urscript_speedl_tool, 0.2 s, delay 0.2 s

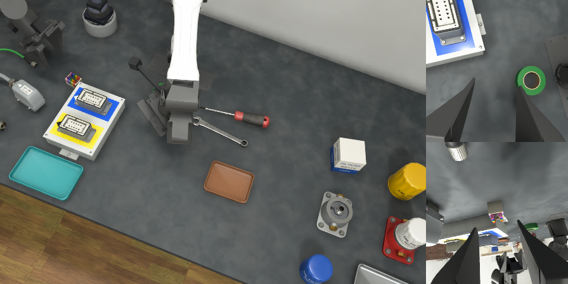R -344 931 717, 59 74 -32, 47 0 88, 55. L -75 901 591, -36 85 38, 72 0 70, 60. Camera 998, 10 88 46, 99 -11 0

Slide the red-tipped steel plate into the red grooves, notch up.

speedl(in_tool([0.003, 0.005, -0.067, -0.03, 0.14, -0.01]), a=5) # right
rq_move(37) # right
speedl(in_tool([0.000, 0.000, 0.000, 0.00, 0.00, 0.00]), a=5) # left
rq_move(52) # left
